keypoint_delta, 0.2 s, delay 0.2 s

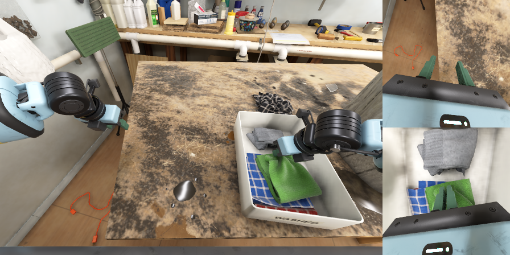R 301 424 276, -4 94 35, 99 0 11, 5. L -263 371 354, 4 91 41, 100 0 -8, 50. Base. Head 0 47. Camera 482, 0 73 68, 100 0 0

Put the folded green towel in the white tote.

R501505502503500500494500499 L500500500 E500501
